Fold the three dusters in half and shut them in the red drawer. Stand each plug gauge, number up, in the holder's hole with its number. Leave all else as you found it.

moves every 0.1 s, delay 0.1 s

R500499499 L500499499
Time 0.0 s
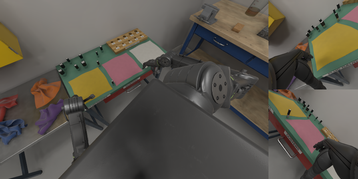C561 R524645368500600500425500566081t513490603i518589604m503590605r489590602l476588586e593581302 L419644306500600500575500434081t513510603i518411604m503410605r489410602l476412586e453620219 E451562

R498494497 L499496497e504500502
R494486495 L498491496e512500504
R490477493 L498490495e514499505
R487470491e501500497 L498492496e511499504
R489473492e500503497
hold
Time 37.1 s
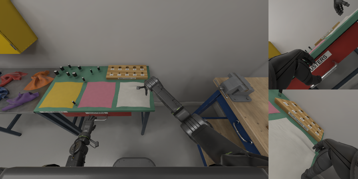C551 R521657373500600500500500600075t512495605i518583606m503583605r490583602l477582589e563613287 L429680318500582558500558418040t513487604i517435605m504434605r489434603l477433592e441625209 E500552

L500504502t500498500i500502500m500502500r500502500l500502500
L500508504t500492499i500504500
L500513507t500498500i500502500l500501500
L500516509500499500500t500492499i500504499m500502500l500501500
L500518510t500502500i500499500m500501500
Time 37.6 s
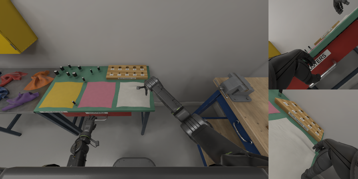C551 R521657373500600500500500600075t512495605i518583606m503583605r490583602l477582589e564613287 L429683320500582558500558418033t513483604i517438605m504436605r489436603l477434592e442626211 E500552

L499520510
L500520511e506507523
L499520511e503506523
L500519512e500505523
L500518512e499505523
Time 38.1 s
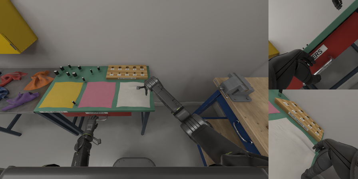C551 R521657373500600500500500600075t512495605i518583606m503583605r490583602l477582589e564613287 L429691324500582558501558418035t513484604i517437605m504437605r489436603l477435592e446629219 E500552

L500517511e499504522
L500515509
L500510506
hold
hold
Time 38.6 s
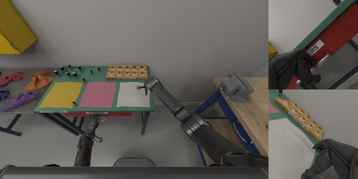C551 R521657373500600500500500600075t512495605i518583606m503583605r490583602l477582589e564613287 L429696328500582558501558418035t513484604i517437605m504437605r489436603l477435592e446630227 E500552

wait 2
Lt500498500i500503500m500502500r500504500l500502500
Lt500496500i500505500m500504500r500506500l500504500
Li500505500m500504500r500506500l500505500
Lt500497500i500505500m500505500r500506500l500505500
Lt500497500i500505500m500504500r500506500l500505500
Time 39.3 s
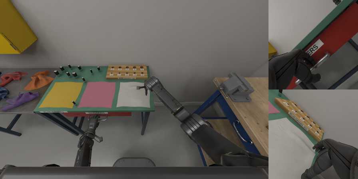C551 R521657373500600500500500600075t512495605i518583606m503583605r490583602l477582589e564613287 L429697328499582558501558418028t513481604i517441605m504440605r489441603l477438592e446631228 E500552

Li500505500m500504500r500506500l500505500
Lt500497500i500505500m500504500r500506499l500505500
Lt500497500i500506500m500504500r500506499l500505500
Lt500497500i500506500m499505500r500504500l500506500
Lt500497500i500506500m499505500r500501500l500506500
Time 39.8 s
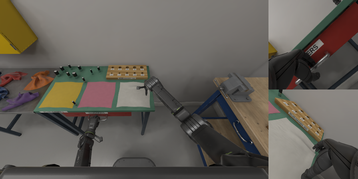C551 R521657373500600500500500600075t512495605i518583606m503583605r490583602l477582589e564613287 L429697328499582558501558418017t513477604i517448606m504447605r489449602l476446592e446631228 E500552

Lt500496500i500501499m500505500l500506500
Lm500505500r500500499l500503500
Lt500496500i500500499m500503500l501500500
Lt500496500m500500499l501500499
Lt500496500i500499500m500499499
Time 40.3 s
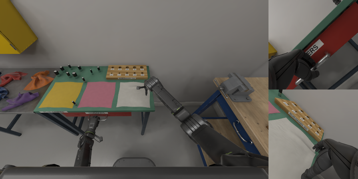C551 R521657373500600500500500600075t512495605i518583606m503583605r490583602l477582589e564613286 L429697328499582558501558418009t513472604i517450605m503452606r489449602l476451592e446631228 E500552

Lt500496500
Lt500496500
Lt500496500
Lt500496500
Lt501491497i500505499m500503499r501502499
Lt502481491i500511496m501506497r501503499
Lt503474485i499515494m501509496r501504498l501502500
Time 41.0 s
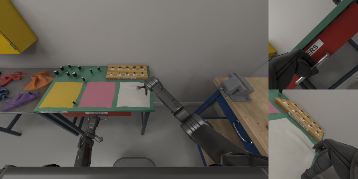C551 R521657373500600500500500600075t512495605i518583606m503583605r490583602l477582589e564613286 L429697328499582557501557418004t513466605i518450605m503450605r489449602l476450592e446630228 E500552

Lt503475486
Lr500504499l501503499
Lt503477488r500503499l501505499
hold
Lr500504499l501504499
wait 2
L500497495
L500497492
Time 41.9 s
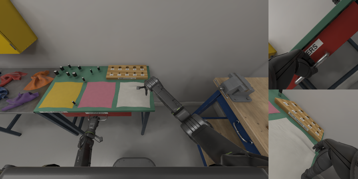C551 R521657372500600500500500600075t512495605i518583606m503583605r490583602l477582589e564613286 L429697328499582557500557418000t513464603i517452604m504453604r489450602l477449592e446631228 E500552

L500497489e497499490
L500497487e496498488
L500497486
L500497487
L500497490
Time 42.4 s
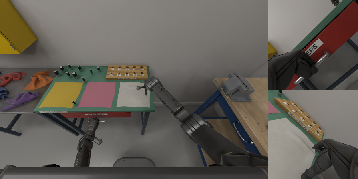C551 R521657372500600500500500600075t512495605i518583606m503583605r490583602l477582589e564613286 L429697324499582557500557418000t513464603i517452604m504453604r489450602l477449592e446630225 E500552

hold
hold
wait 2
L500497493
L500497488
L500497483500499499500
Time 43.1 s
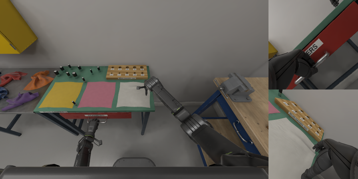C551 R521657372500600500500500600075t512495605i518583606m503583605r490583602l477582589e564613286 L429697323499582557500557418000t513464603i517452604m504453604r489450602l477449592e446630223 E500552

L500497481
L500497479499499499500t502477488m500505498r501505498l501504499
L500497478
L500497476
L500497474499500500500e497494479
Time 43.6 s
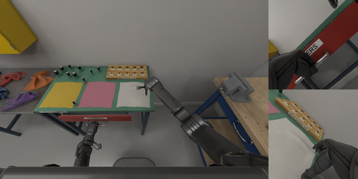C551 R521657372500600500500500600075t512495605i518583606m503583605r490583602l477582589e564613286 L429697318499582557501557418000t513464603i517452604m504453605r489450602l477449592e446629218 E500552

L500497473e497493478
L500497472
L500497472499499499500
L500497472
L500497472499499499500
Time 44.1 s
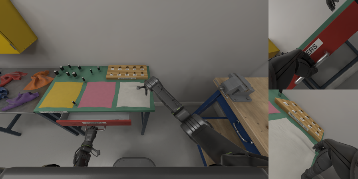C551 R521657372500600500500500600075t512495605i518583606m503583605r490583602l477582589e564613286 L429697308499583555500555417000t513464603i517452604m503453605r490450602l477449592e446626211 E500552

L500497471
L500497471499500500500e497490479
L500497471
L500497472499500499500
L500497473499499499500
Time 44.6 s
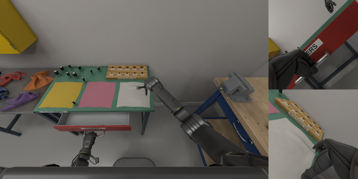C551 R521657372500600500500500600075t512495605i518583606m503583605r490583602l477582589e564613286 L429697298499584554500554416000t513464603i517452604m503453605r490450602l477449592e446623204 E500552

L500497474
L500497475
L500497476499500500500e497491485
L500497477e495490485
L500497479
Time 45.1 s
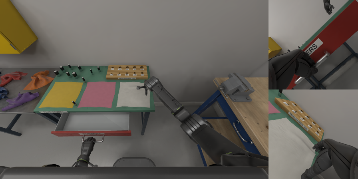C551 R521657373500600500500500600075t512495605i518583606m503583605r490583602l477582589e564613286 L429697290499585553501553415000t513464603i517452604m503453605r490450602l477449592e447620198 E500552

L500497481
L500497486500499499500
hold
Lt503478489i500511496r500504498l501505499
hold
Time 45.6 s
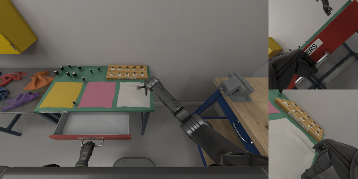C551 R521657373500600500500500600075t512495605i518583606m503583605r490583602l477582589e564613287 L429697284499586552500552414000t513464603i517452604m503454605r490450602l477449592e446618195 E500552

hold
L500498493
L500498488
L500498483499500499500
L500497481
L500497481e497492488
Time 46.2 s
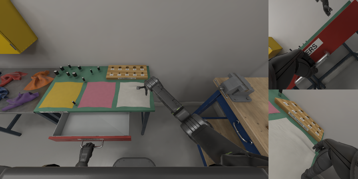C551 R521657373500600500500500600075t512495605i518583606m503583605r490583602l477582589e564613286 L429697281499586552500552414000t513464603i517453605m503454605r489450602l477450592e447617194 E500552

L500497481e497492488
L500498481499499500500e497492489
L500498482
L500498486
hold
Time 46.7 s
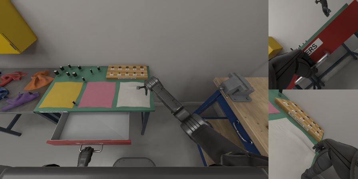C551 R521657373500600500500500600075t512495605i518583606m503583605r490583602l477582589e564613287 L429697275499586550500550414000t513464603i517453605m504454605r489450602l477450592e446614190 E500552

hold
hold
hold
L500498491
L500498485
L500498480499499499500
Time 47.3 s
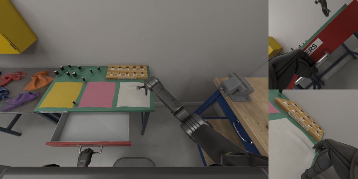C551 R521657373500600500500500600075t512495605i518583606m503583605r490583602l477582589e564613287 L429697273499587550500550413000t513464603i517453605m503454605r489450602l477450592e446614189 E500552

L500498478
L500498483
L500498488499500499500
hold
hold
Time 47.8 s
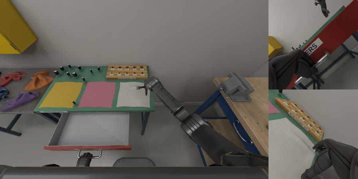C551 R521657373500600500500500600075t512495605i518583606m503583605r490583602l477582589e564613287 L429697268499587549500549413000t513464603i517453605m504454605r489450602l477450592e447611187 E500552

hold
L500498492
L500497486499499500500
L500498480e497491490
L500498479e496490490
